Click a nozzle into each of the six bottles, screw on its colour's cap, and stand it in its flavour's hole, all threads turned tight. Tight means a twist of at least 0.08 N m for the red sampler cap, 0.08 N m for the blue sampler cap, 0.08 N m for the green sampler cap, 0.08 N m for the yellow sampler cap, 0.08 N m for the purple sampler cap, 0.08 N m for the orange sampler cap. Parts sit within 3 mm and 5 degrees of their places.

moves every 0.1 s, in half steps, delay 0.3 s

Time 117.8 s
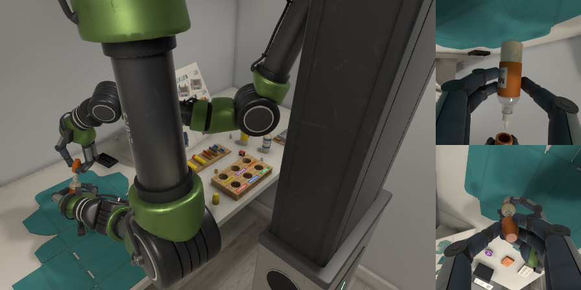C534 R404633418475597500594525476012t500485644i512514646m488515646e521588417 L399656417456536582411477462025t500523645i512480646m488482646e483590323

hold
R503500500 L503498500
hold
L504496502
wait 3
R499512501499498493500
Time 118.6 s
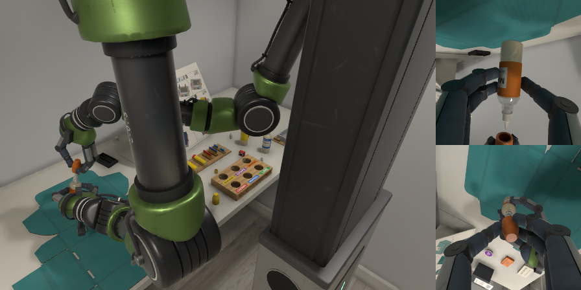C534 R404634418474597500594525476012t500485644i512514646m488515646e521588417 L399656417456536582411477462025t500523645i512480646m488482646e483590323

R491524502496498487500
R489536502495498486500
R487540501
R492536500
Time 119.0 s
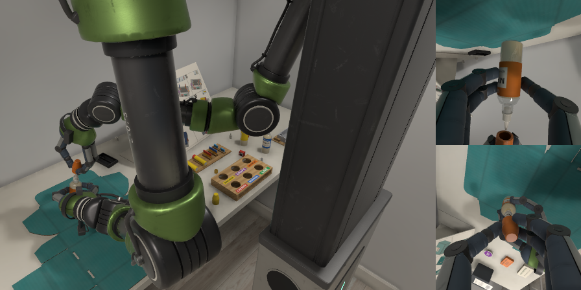C534 R404634418476597499594523477012t500485644i512514646m488515646e521587417 L399656417456536582411477462025t500523645i512480646m488482646e483590323

R494528500
R497518500
R500514500499504501500
R501508501496520501500 L503498500501498501500
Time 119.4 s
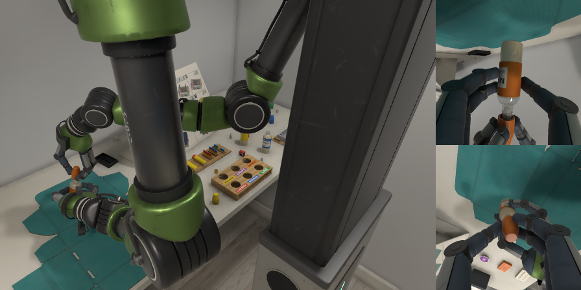C534 R401640418481598497596518477012t500485644i512514646m488514646e516586417 L399656417456536582411477462025t500523645i512480646m488482646e483590323

R503504500490542501500 L503498500503494500500
R504502502483572499500 L503498500503490500500
R504502502476600500500 L503498500503486500500
R504500502470622500500 L503498500506482500500
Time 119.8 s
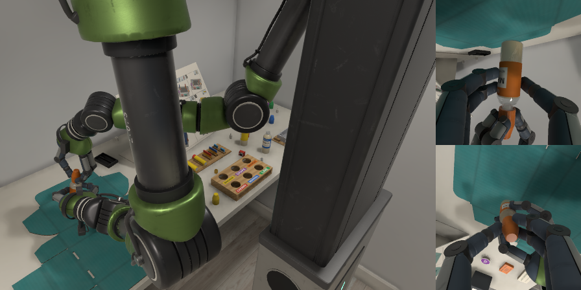C534 R401643418481598497594518472012t500485644i512514646m488514646e515585417 L399656417455536582411477461025t500523645i512480646m488482646e483590323

R504500502467638500500 L503498500506480500500
R504500502466646501500 L504498502506480500500
R504500502465652500500 L503498503504480499500
R504500502465652500500 L503498503504478499500
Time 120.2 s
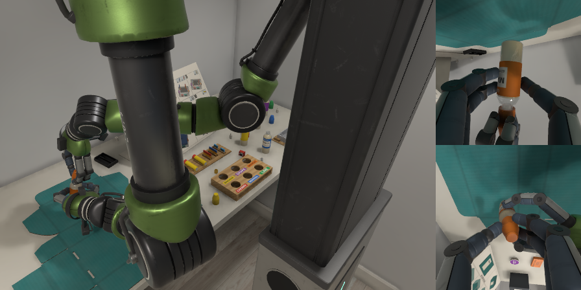C534 R401643418480598494569510428012t500485644i512514646m488514646e512584415 L399656417449534579414477454025t500523645i512480646m488481646e482590323

R506500500465652500500 L504498502506478500500
R506500500463652498500 L504498502506478500500
R507500499463652498500 L504498502506480500500
R507500499463652498500 L506498503506480500500
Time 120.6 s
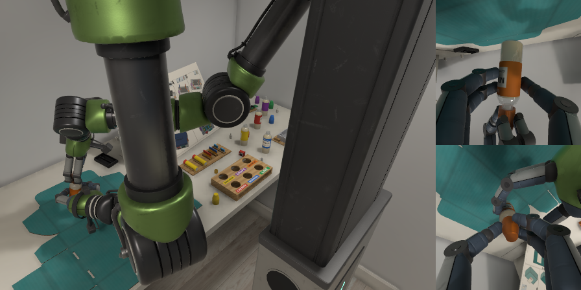C534 R402643418474596493497492400012t500485644i512514646m488514646e502580413 L399656417441532574419479445025t500523645i512480646m488481646e479590324

R506500497462650497500 L506498503506478500500
R504498499462650497500 L506498503506478500500
R504498499462650497500 L506498500504478499500
R503498497462650497500t500516493i500488495 L504496502504480499500
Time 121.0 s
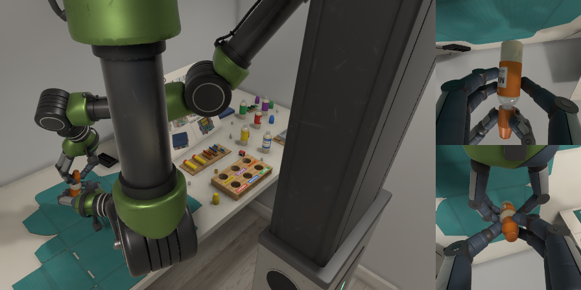C534 R402644418470595497427475436012t500485644i512514646m488514646e492573414 L399656417433530568426481435025t500523645i512480646m488482646e476591327

R503498497463650498500 L504498502504480499500
R503500497462650499500 L504498502506480500500
R503500497462650499500 L504498502506478500500
R501498499459652499500 L506498500504478502500
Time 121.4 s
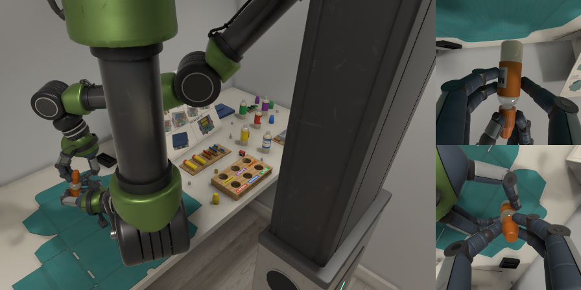C534 R402643417470595502405470512012t500485644i512514646m488514646e487569417 L399656417426528561434483427025t500523645i512480646m488482646e474591331

R501498499459652499500 L504498502504478502500
R500498500460652501500 L504498502506478500500
R500498500460652501500 L504498502506478500500
R500498500460652501500 L504498502504478499500
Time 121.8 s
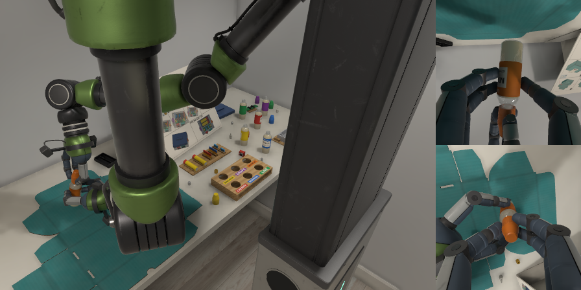C534 R402643417473596506444480580012t500485644i512514646m488514646e491572421 L399656417419526553443485419025t500523645i512480646m488481646e472591335

R500498500460652501500 L504498502504478499500
R499500501462650502500 L504498502504480499500
R500500503464648502500 L503498500506480500500
R500498503467640503500 L503498500506480500500
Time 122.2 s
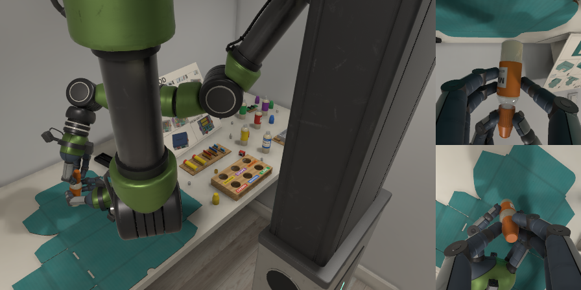C534 R401643417479598505520499598012t500485644i512514646m488514646e501579423 L399656417414525544452487413025t500523645i512480646m488481646e471591341

R500498503470626503500 L501496501506482500500
R499498501476602503500 L501496501503486500500
R499498501483578505500 L501498501503490500500
R500498500490550504500
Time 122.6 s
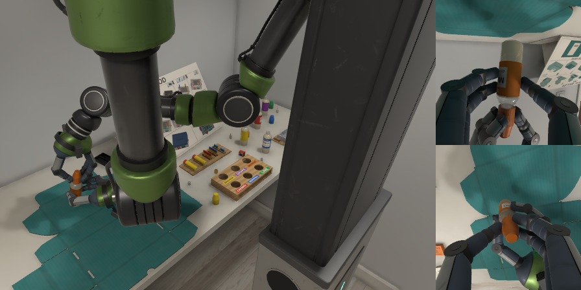C534 R401644418483599502583513555012t500485644i512514646m488514646e511584421 L399656417409524535462489408025t500523645i512480646m488481646e470591347

hold
L501498499500498500500
hold
hold
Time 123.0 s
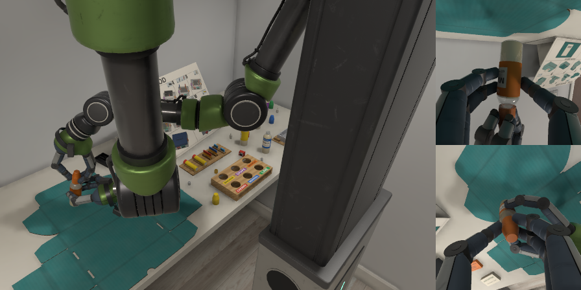C534 R401644418482598499597518516012t500485644i512514646m488514646e514585419 L399656418408524530467491406025t500523645i512480646m488481646e469590351

hold
R501500499500498500500t500512495i500491497m500486494
R501500499503494500500t500504498i500497499m500495498
R504498499506478503500t500499500i500501500m500501500 L503498500500502500500
R504498499510458505500t500498500i500502500m500502500 L503496500500504500500
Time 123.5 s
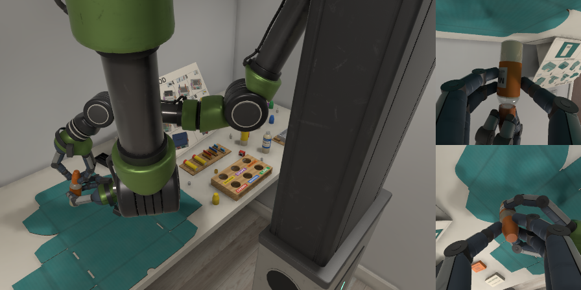C534 R401643418481598499597519513012t500485644i512514646m488514646e515586418 L399656417407524530467491406025t500523645i512480646m488481646e469590351

R506498497515430505500t500497500i500503500m500503500 L501496499499506501500
R507498496522404507500t500496500i500504500m500504500 L501498499497510500500
R507498496528380507500t500494501i500507500m500507500 L501498499497512500500
R507496496531362507500t500493501 L503498497497514500500
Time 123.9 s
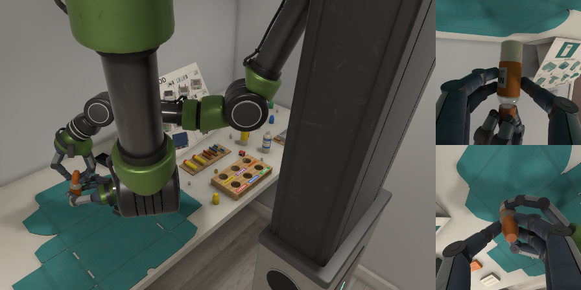C534 R401643418481598500596519522016t500483644i512516646m488516646e515586419 L399656417408524530467491406025t500523645i512480646m488481646e469590351

R504496496532352506500t500495501 L503498497497514500500
R503496497531346504500t500499501m500501501 L502498496496514501500
R501496499532346503500i500501501 L502500496496514501500
R501496499534346502500 L500498497496514501500
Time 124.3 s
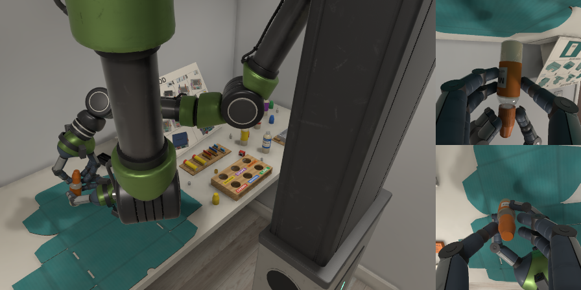C534 R402644417478598502569514571028t500477645i512522646m488522646e512585421 L399656418409524535462490408025t500523645i512480646m488481646e470591348

R503496500537346499500 L501498499497514500500
R504496499537346499500 L501498499497514500500
R506496500538346498500 L501498499497516500500
R506496500537346496500 L502498496497516500500
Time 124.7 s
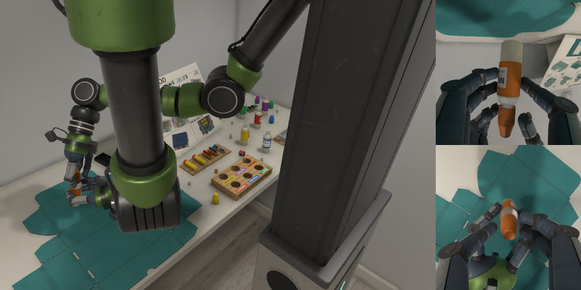C534 R402644417475597501495498600031t500476646i512524647m488523647e501579424 L399656417412525541455487412025t500523645i512480646m488481646e470591344

R504496502537346496500 L503498497496516501500
R504496502538346498500 L503498497496514501500
R504496502538348498500 L503498497496514501500
R503496500538348498500 L501498499497514500500
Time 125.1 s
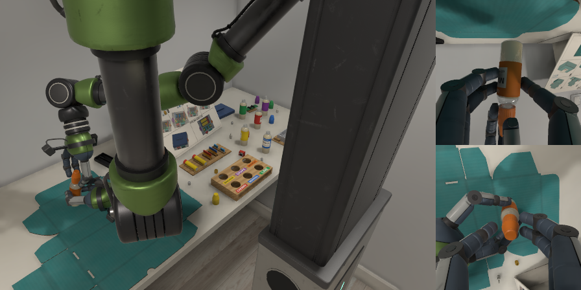C534 R402644418475597500425480563031t500476646i512524647m488523647e488570422 L399656417416526547448486416025t500523645i512480646m488481646e471591339

R501496501540348499500 L501496499497514500500
R501496501540346499500 L503498497497514500500
R501498501540346499500 L501498499496514501500
R503498500540346499500 L503498500496516501500
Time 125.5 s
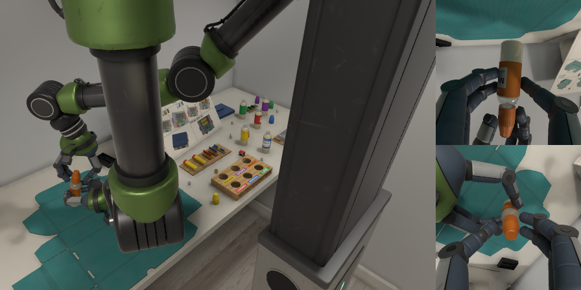C534 R402644418475597499404475485031t500476646i512524647m488523647e484567417 L399656417420527553442484420025t500523645i512480646m488481646e472591335

R503498500541346501500 L501498499496516501500
R503498500541346501500 L501498499497516500500
R503496500541346501500 L501496499497514500500
R503496500540348502500 L503498497497514500500
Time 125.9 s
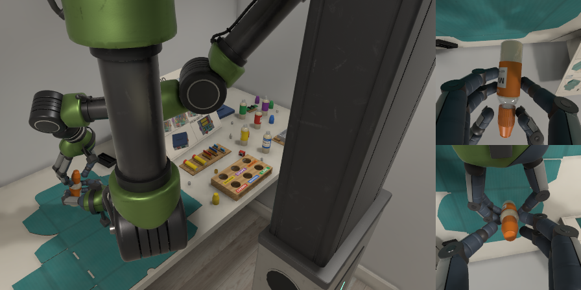C534 R402643418476597498447485417031t500476646i512524647m488523647e491572412 L399656417424528559436483425025t500523645i512480646m488481646e473591332

R503496500540348502500 L503498497496514501500
R503498500538348503500 L501498499496514501500
R501498499537356505500 L501498499497514500500
R501496499534370505500 L501498499497512500500
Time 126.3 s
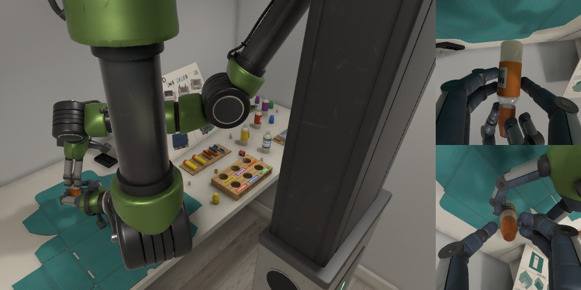C534 R401643418477597499525504403031t500476646i512524647m488523647e504581412 L399656417429529564430482431025t500523645i512480646m488481646e475591329

R500496500527394506500 L501498499499510501500
R500496500521420505500 L501498499499508501500
R501496501512448505500
L503498500
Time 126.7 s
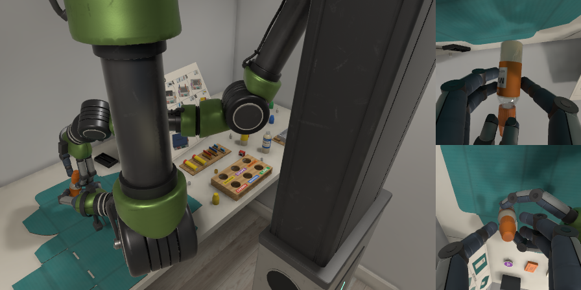C534 R402644417478598499585519451031t500476646i512524647m488523647e515586415 L399656417434531569425480437025t500523645i512480646m488481646e476591326

hold
hold
hold
hold
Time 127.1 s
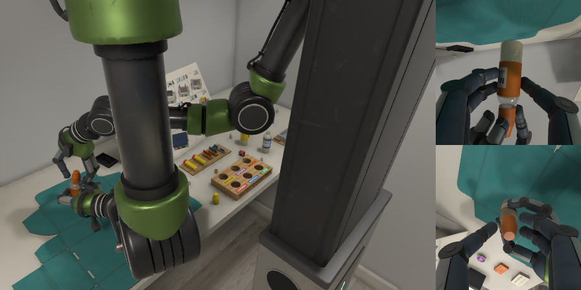C534 R401643417476597500596524485031t500476646i512524647m488523647e518587417 L399656417436531571423480439025t500523645i512480646m488481646e477590326

R501498499500502500500t500504500i500496500m500496500
Rt500505500i500494500m500494500 Lt500481492i500515495m500514495
R500498500499504499500t500505500 Lt500480492i500516495m500515495
R500498500499506499500t500505500i500494500m500494500
Rt500503500i500497500m500498500 Li500517494
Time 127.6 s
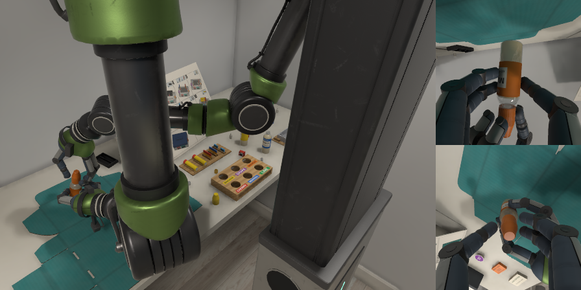C534 R401643417476597500596524487029t500476646i512523647m488522647e518587417 L399656417436531571423480439025t500523645i512480646m488481646e477590326

R501498499499508501500t500505498i500495498m500496498
R503498500496520501500t500511495i500490496m500491496 L503498500500498500500
R503498500492536500500t500511495 L503498500500496500500
R503498500484564501500t500511495i500490496m500492497 L503498500503492500500
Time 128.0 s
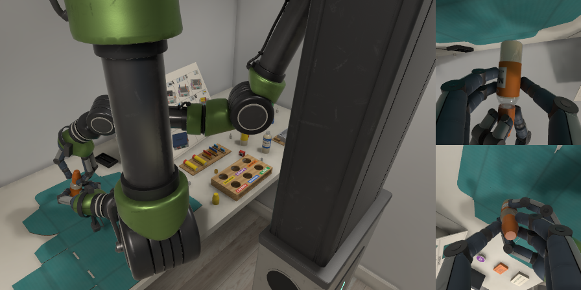C534 R401643417476597500596523484017t500482646i512518647m488516647e518586417 L399656417436531571423480439025t500522644i512480646m488481646e477590326

R501498501477592499500t500511495i500489496m500492497 L503500500503490500500
R501498501472618501500t500512496i500488496m500491497 L503500500503488500500
R501498504469638501500t500511496 L503498500503488500500
R501498504466648501500t500512495i500487495 L501498501503486500500
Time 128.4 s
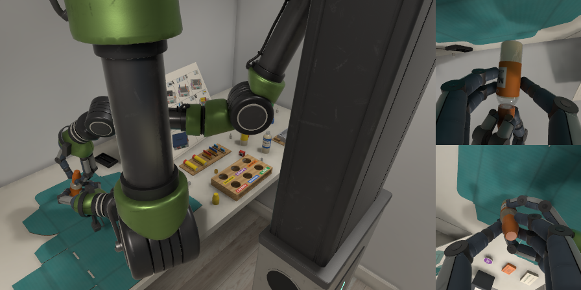C534 R401643417477597499592522469013t500485644i512516646m488514645e517586416 L399656417435531570424480438025t500522644i512480646m488481646e477591326

R501496504466654501500t500512495i500489496 L503498503503486500500
R503496503465654500500 L503498503503486500500
R504496502465654500500i500488495 L504498502504486499500
R506498503465654500500t500515494i500486495m500490496 L504498502504486499500
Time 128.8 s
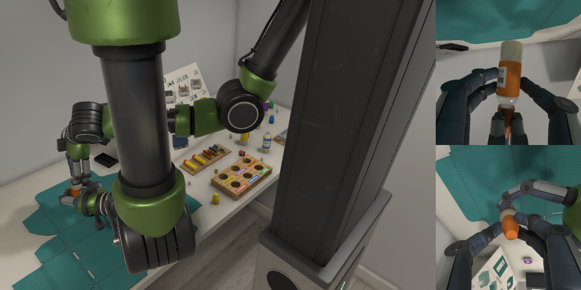C534 R401644418477597499553512416012t500485644i512516646m488513645e509583413 L399656417431529566428481433024t500522644i512480646m488481646e475591328

R507498502463654498500t500517493i500485494m500488496 L504498502503484500500
R507498502463654498500t500517492i500484493m500488495 L504498502503484500500
R507496499462654497500 L504498502504484502500
R507496499462654497500 L504498502504486502500
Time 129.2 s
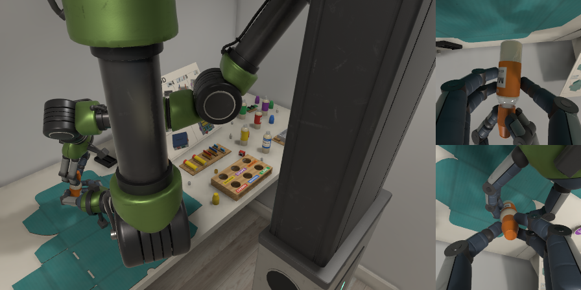C534 R401644418475597499476493403012t500485644i512516646m488513645e496576412 L399656417426528561433483427024t500522644i512480646m488481646e474591331

R507498499462654497500 L504498502503486500500
R506496497462654497500t500513495i500488496m500492497 L503498503503486500500
R504496499460654498500t500511496i500489497m500493498 L503498503503486500500
R506498497460654498500i500489496 L504498502503486500500
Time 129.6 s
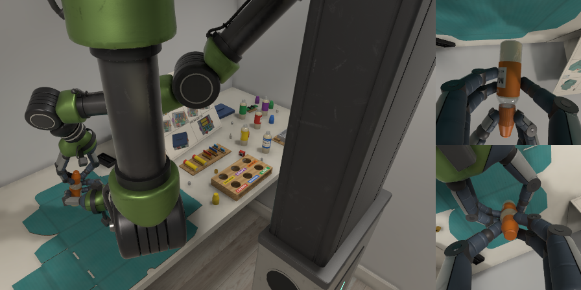C534 R402644418475597500414478454012t500485644i512515646m488512645e485568414 L399656417421527555440484422024t500522644i512480646m488481646e473591334

R504498496460654498500 L506498503503486500500
R504498496460654498500 L504498502503484500500
R504498496459654499500 L504498502503484500500
R503498494460652501500t500513495m500491497 L504498502504484502500
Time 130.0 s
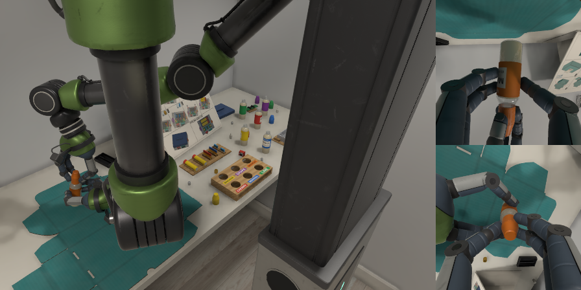C534 R402644418476597501409477535012t500485644i512516646m488513646e484567420 L399656417418526550445486417025t500522644i512480646m488481646e472591337

R502496496460652501500t500512495m500492497 L503498503504486502500
R502496496460652501500t500514494i500487495m500491496 L504498502504486502500
R501496499460654501500t500513494i500488495 L504498502503486500500
R501498499460654501500i500487495 L503498500503484500500
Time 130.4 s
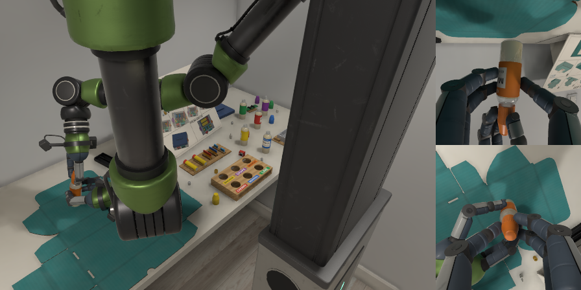C534 R402644417476597501465491593012t500485644i512516646m488513646e494574424 L399656417414526544452487413025t500522644i512480646m488481646e471591341

R500498497462652502500t500515493i500485494m500489495 L503498500503484500500
R499496499463644504500t500517492i500484493m500488495 L501498501503486500500
R499496499466630504500 L501498499503488500500
R499496499473606506500 L501500499503490500500
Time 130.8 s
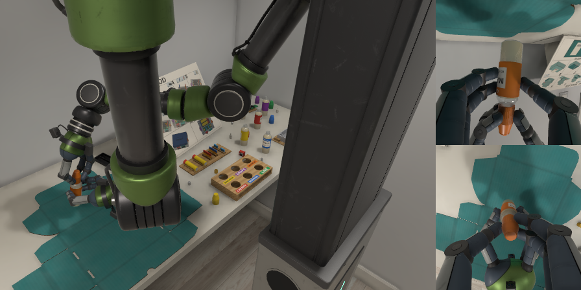C534 R402644417478597501544509589012t500485644i512516646m488513645e507582422 L399656417411525537459489409025t500522644i512480646m488481646e470591346

R497496497480582505500i500485494m500486494 L501500499503490500500
R499496496487554504500i500487495m500483493
hold
R501496499
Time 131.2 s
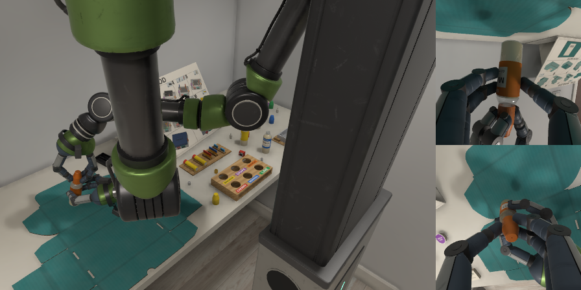C534 R401644418477597500591521536012t500485644i512514645m488515646e516586419 L399656417408524532465490407024t500522644i512480646m488481646e469591350

R501496499
hold
hold
R501496499500502500500 L503498500499500501500t500484494i500513496m500511496
